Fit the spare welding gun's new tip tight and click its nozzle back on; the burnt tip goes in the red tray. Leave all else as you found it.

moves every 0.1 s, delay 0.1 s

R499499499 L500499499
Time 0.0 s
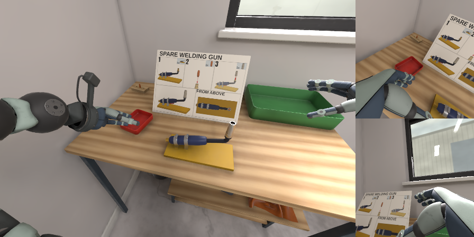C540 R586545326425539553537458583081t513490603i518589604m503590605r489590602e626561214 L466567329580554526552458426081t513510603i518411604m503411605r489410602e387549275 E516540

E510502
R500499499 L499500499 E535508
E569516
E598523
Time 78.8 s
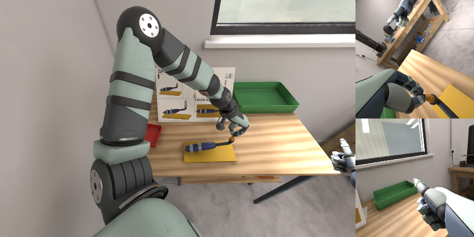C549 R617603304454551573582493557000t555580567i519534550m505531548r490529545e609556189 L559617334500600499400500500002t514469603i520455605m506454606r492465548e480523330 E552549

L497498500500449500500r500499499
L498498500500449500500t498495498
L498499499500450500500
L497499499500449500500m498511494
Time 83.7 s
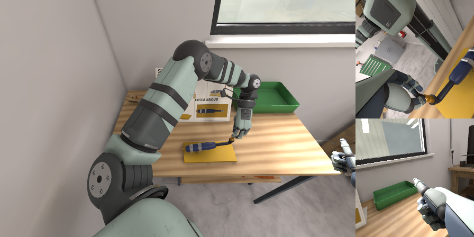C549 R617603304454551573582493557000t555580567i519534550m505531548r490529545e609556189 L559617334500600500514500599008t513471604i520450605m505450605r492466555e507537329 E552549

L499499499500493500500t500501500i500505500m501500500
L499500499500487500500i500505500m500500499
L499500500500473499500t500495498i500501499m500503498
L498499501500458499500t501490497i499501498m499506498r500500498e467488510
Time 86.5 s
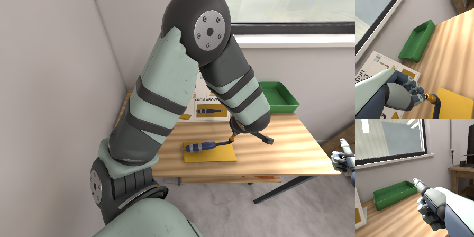C549 R617603304454551573582493557000t555580567i519534550m505531548r490529545e609556189 L558616334500600500460500408000t514466604i520456605m504452605r492464547e506514305 E552549

L499501501500504499500m500506497
L499503502500511500500t499498500m501503499e493502514
L497502502500527500500t500501500m501500500
L497501502500542500500i500499500m500499500
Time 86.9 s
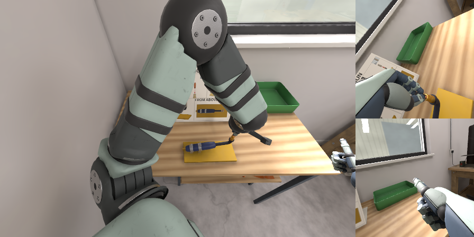C549 R617603305454551573582493557000t555580567i519534550m505531548r490529545e609556189 L559617335500600500454500411000t513467604i519456605m504452605r492464547e504515307 E552549

L497501502500549500500i500498500e457508539
L497501503501550500500t500501500i500497501m499499500
L497500503501552500500t500502500i500497500m500497500
L498500502501554500500t499506500i500493500m500493500r500500501
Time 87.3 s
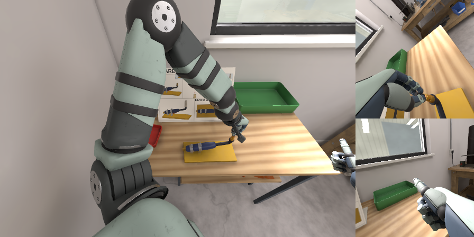C549 R617603305454551573582493557000t555580567i519534550m505531548r490529545e609556189 L559617334500600500409500458003t514469604i520454605m504451605r492464547e488517322 E552549

L499500501501556500500t499507500i500491500m501495500r500501504
L499500500501556500500t499505500i500491500r500501504
L499499499501556500500i500497500r500501505
L499500499501555501500m501500500r500501504
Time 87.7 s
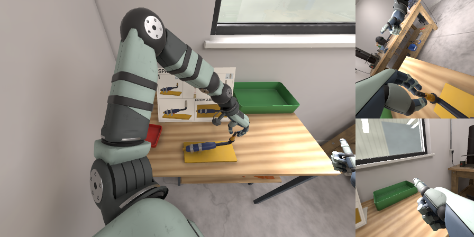C549 R617603304454551573582493557000t555580567i519534550m505531548r490529545e609556189 L559617334500600500407500536017t513475604i520445605m504445606r492465550e483525330 E552549

L499500498500555501500r500501503
L499500498500555501500r500500502
L499499498500555501500
L499499498500555501500
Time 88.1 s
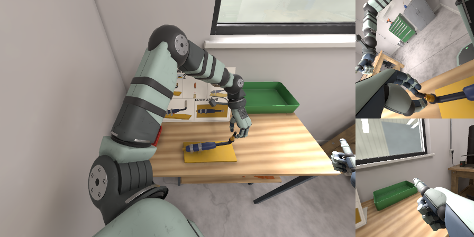C549 R617603304454551573582493557000t555580567i519534550m505531548r490529545e609556189 L559617335500600500462500592018t513476604i520445605m505445606r492466555e496532332 E552549

L498499498500539500500
L498500498500517500500
hold
hold
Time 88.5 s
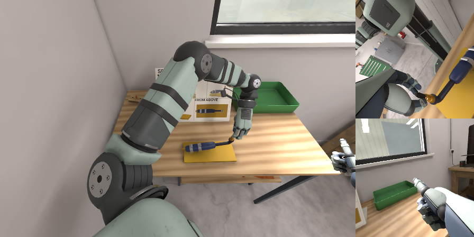C549 R617603304454551573582493557000t555580567i519534550m505531548r490529545e609556189 L559617334500600500517500599018t513476604i520445605m505445606r492466555e508538329 E552549

L498499500
hold
hold
L498499500
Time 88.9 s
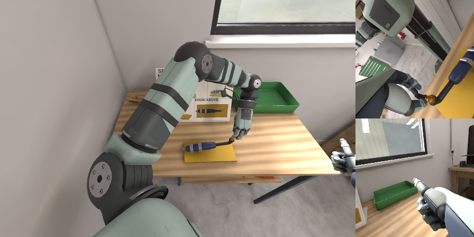C549 R617603304454551573582493557000t555580567i519534550m505531548r490529545e609556189 L559617335500600500517500599018t513476604i520445605m505445606r492466555e508538329 E552549

hold
hold
L499499499
hold
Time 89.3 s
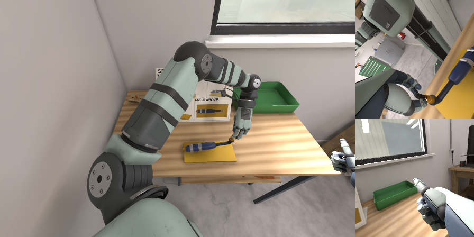C549 R617603304454551573582493557000t555580567i519534550m505531548r490529545e609556189 L559617335500600500516500599018t513476604i520445605m505445606r492466555e508538329 E552549

Lt500498500i500501500m500503499
L499500499500499500500t500496500i500503500m500506499
L498500499500498500500t500496500m500505500
L498499499500497500500t500496500i500503500m500504500
L498499500501497500500t500496500i500503500m500504500
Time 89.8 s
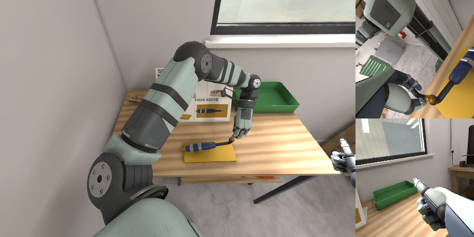C549 R617603304454551573582493557000t555580567i519534550m505531548r490529545e609556189 L559617335500600500514500599010t513472604i520447605m505450605r492466555e507538329 E552549

L499499499500497500500t500496500i500504500m500505500
L499499499500495500500t500496500m499500500
L499500500500491500500t500500499i500504501m500499500
L499500500500483499500t500500499i500504500
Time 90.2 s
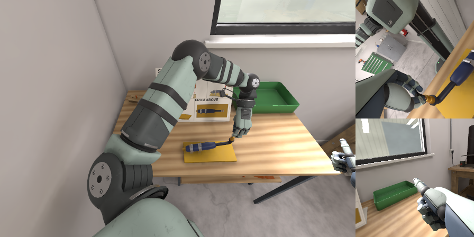C549 R617603304454551573582493557000t555580567i519534550m505531548r490529545e609556189 L559617335500600500508500600006t513470605i520451605m505452606r492466555e506537330 E552549

L498499500500467499500i500505500
L498499500500453499500t500498500i500501499m500502499e464485509
L498498500499448499500t500493499i499503499m500504498r500500499
L498498500499447499500t501491497i499504498m499506497r500500497
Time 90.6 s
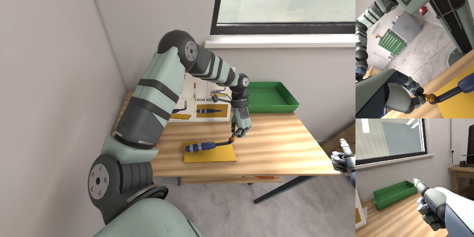C549 R617603304454551573582493557000t555580567i519534550m505531548r490529545e609556189 L559617335500600500465500594005t513470604i520455606m506450606r492466555e497532332 E552549

L499499501500447500500t501491497m499507497
L499499501500447500500t501492497i499504498m499508496
L500498500500447499500r500500498
L500498501500447499500t502494498i499502499r500500498
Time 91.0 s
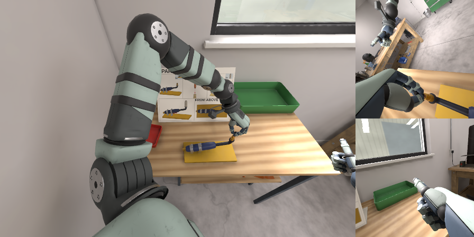C549 R617603304454551573582493557000t555580567i519534550m505531548r490529545e609556189 L558617334499600500406499534000t512466603i519457604m505450606r492466552e481524331 E552549

L500498501500447499500t502493498m500509496r500500498
L500498502500447499500r500500498
L501498501500448499500r500500498
L500498501500449499500i500499501r500500498
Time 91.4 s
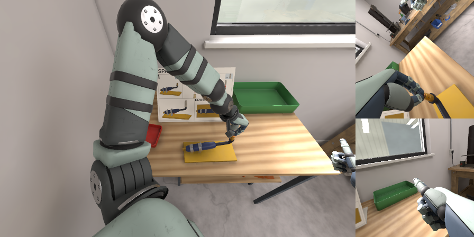C549 R617603305454551573582493557000t555580567i519534550m505531548r490529545e609556189 L558617335499600499409499458000t512465603i519459603m505449606r492466550e489516320 E552549

L500498500500448499500t503496499i501497502r500499498
L499498500500452499500t503497499i501495502
L498497500500470500500t503496498
L498496500t502497499r499499499
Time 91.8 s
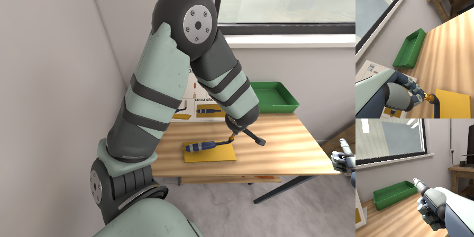C549 R617603305454551573582493557000t555580567i519534550m505531548r490529545e609556190 L558617335500600501451500413000t512466604i519460603m505450606r492465548e503514307 E552549

Lt501497499
L497497501500500499500r500499500
Lt500496499i501497501
Lt500495498m500508496
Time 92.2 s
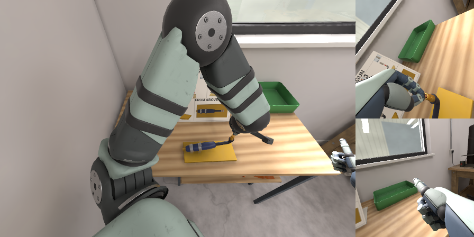C549 R617603304454551573582493557000t555580567i519534550m505531548r490529545e609556189 L558616335500600500460500408000t514465603i519459604m505450606r491464547e505514304 E552549

Lt499497499i501496501
Lt499498499
hold
L499500499t499497499
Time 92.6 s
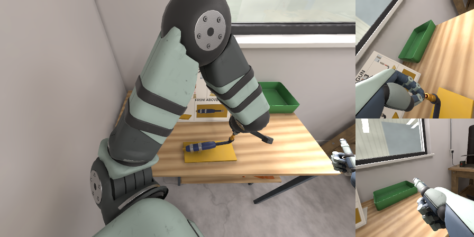C549 R617603304454551573582493557000t555580567i519534550m505531548r490529545e609556189 L558616335500600500460500408000t513465603i519459603m505450606r492464547e505514304 E552549

hold
Li501495502m499510495
L499500500i500496502m499510495
Li500497502
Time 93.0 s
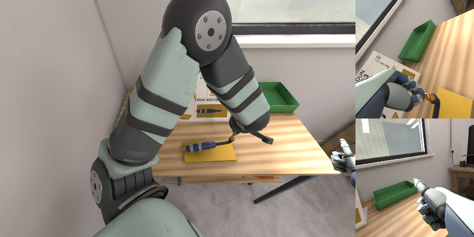C549 R617603304454551573582493557000t555580567i519534550m505531548r490529545e609556189 L559616335500600500460500408000t513465603i519458603m505450606r492464547e506514304 E552549

L498501501500502500500t500498499i500499500m500504498
L498502501500506500500t501500500i500500499m501499500
L497502502500520500500t500501500
L497502502500537501500i500498500m501499500
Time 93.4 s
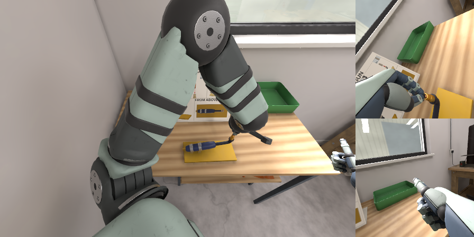C549 R617603305454551573582493557000t555580567i519534550m505531548r490529545e609556189 L559617335500600500457500410000t512466603i519459603m505449606r492464547e505514305 E552549

L497501503501547500500t500501500i501497501m500499500
L497501503501551500500t500502500i501496501m500498500
L497500503501552500500t500506500i501491502m500495500r500500501
L498500503500553500500t500507500i502487502r500501504
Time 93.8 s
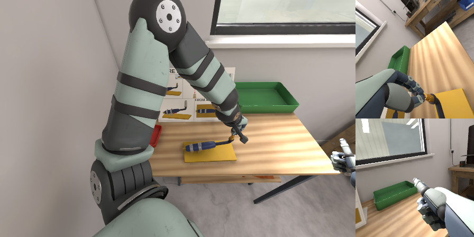C549 R617603305454551573582493557000t555580567i519534550m505531548r490529545e609556190 L559617335500600500412500452003t512468603i519458603m505447606r492464547e489516320 E552549

L499500502500554500500t500506501i501486503m500498500r500501504
L500500501501556500500i500488502m500501500r500501505
L500500499501556500500t500502501i499498501r500501504
L500499498501555500500i499502499m500501499r500501503
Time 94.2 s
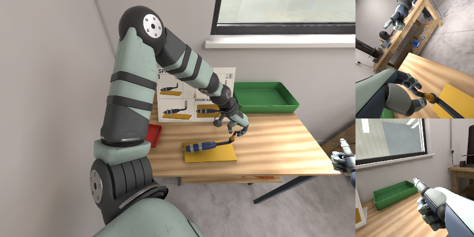C549 R617603304454551573582493557000t555580567i519534550m505531548r490529545e609556189 L559617335500600500404500529019t512475604i521443606m505444606r492465552e483524330 E552549

L499499498501555500500i500504499r500501502
L499499498500555501500i500502500
L499500498500555501500
L499500498501555501500
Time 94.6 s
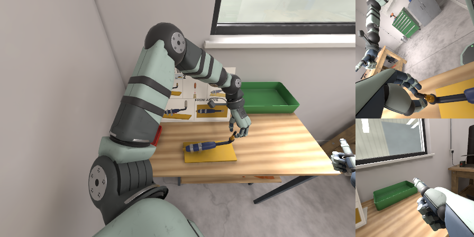C549 R617603304454551573582493557000t555580567i519534550m505531548r490529545e609556189 L559617335500600500455500589018t512476605i520445605m505445605r492466555e495531332 E552549

L498500498501547501500
L498499498500526501500
hold
hold
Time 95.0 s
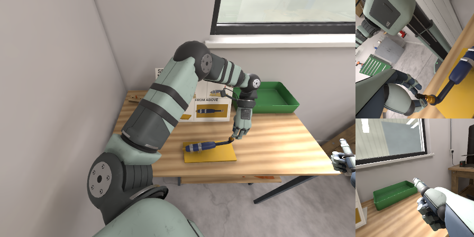C549 R617603304454551573582493557000t555580567i519534550m505531548r490529545e609556189 L559617335500600500516500599018t512476605i520445606m505445605r492466555e508538329 E552549

hold
hold
L500500499500499500500t500498500i500502500
L499500499500498500500t500495500i500505500m500504500
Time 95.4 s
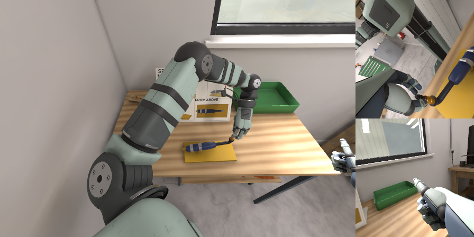C549 R617603304454551573582493557000t555580567i519534550m505531548r490529545e609556189 L559617335500600500516500599018t512476605i520445606m505445605r492466555e508538329 E552549

L498499499500497500500t500494500i500506500
L498499499500497500500t500495500i500506500m500504501
L498499499500497500500t500500499i500506499m500505500
L499499499500495500500i500506500m500505500
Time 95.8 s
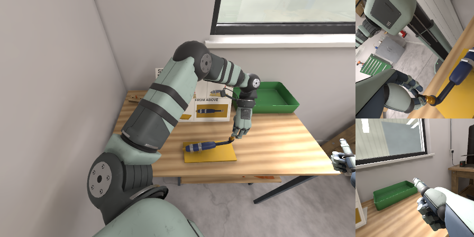C549 R617603304454551573582493557000t555580567i519534550m505531548r490529545e609556189 L559617335500600500513500599010t512472605i520451606m505449605r492466555e508538329 E552549

L499499499500491500500i500506500m500506500
L499499499500485499500m500505500
L499499500500470499500i499502499m500501499
L498499500500456499500t501495499i499503499m500502498
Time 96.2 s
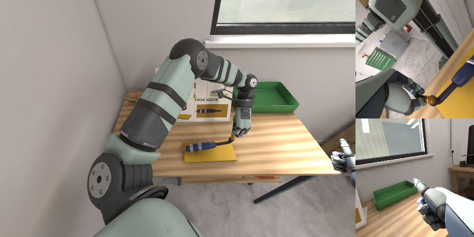C549 R617603304454551573582493557000t555580567i519534550m505531548r490529545e609556189 L559617335500600500500500600005t512473604i520458606m505454606r492466555e505536330 E552549

L497499501500449499500t501493499i499503499m500503498r500500498
L498499501499447499500t501493498i499502499e463484504
L499499501499447500500t501494498i499502499m499507497r500500497
L499499501500447500500t501494498m499508496
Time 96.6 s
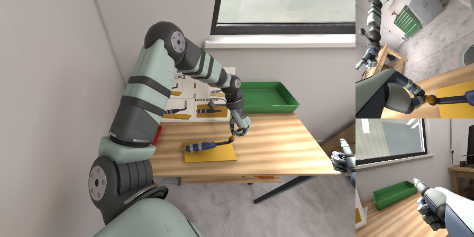C549 R617603304454551573582493557000t555580567i519534550m505531548r490529545e609556189 L559617335500600500435500576001t513470604i519461605m506452606r492466554e490529332 E552549

L498499501500447499500i500501499m499509495r500500498
L498499502500447499500t501492498m499508496r500500498
L498499501500447500500t502491497i500502499m499509496r500500498
L498498501500447500500r500500498
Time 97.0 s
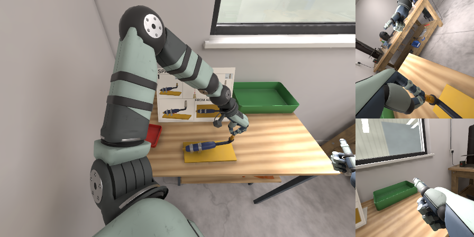C549 R617603304454551573582493557000t555580567i519534550m505531548r490529545e609556189 L559617335500600500400500500000t512468603i519463603m505451606r492466551e483520326 E552549

L499498500500448499500t502492498r500500498
L499498499500449499500r500499498
L500499499499448500500t502496499i500499500m500507497
L500499499499449499500t503496499i500499500m500508497
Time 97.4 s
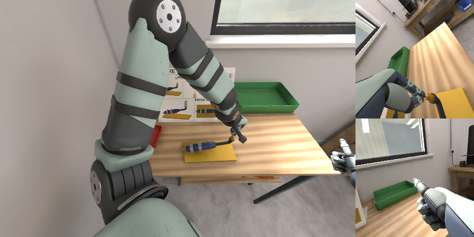C549 R617603304454551573582493557000t555580567i519534550m505531548r490529545e609556189 L558617335499600500428500431000t510467603i519464603m505453606r492466548e499514310 E552549

L499497500500466499500t503495499r500499499
L499496500500486499500t503493498i500499500
Lt503495499
L498497500
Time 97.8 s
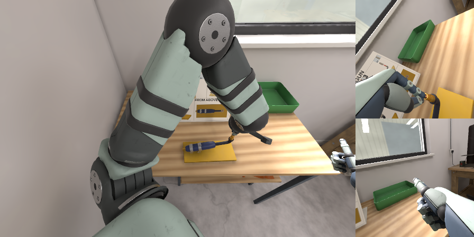C549 R617603305454551573582493557000t555580567i519534550m505531548r490529545e609556190 L558617335500600501460500408000t510468603i518465603m506452607r492465547e506514303 E552549

Lt504494498
Li501498501
hold
hold
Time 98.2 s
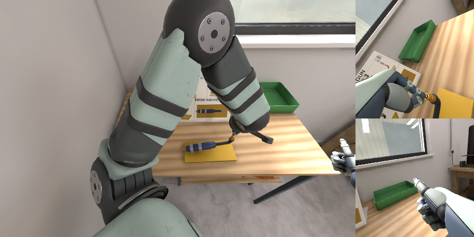C549 R617603304454551573582493557000t555580567i519534550m505531548r490529545e609556189 L559616335500600501461501408000t510468603i518466603m506452607r492464547e506514303 E552549

L498498501t503495499
L498496501
L499493500
L499490500
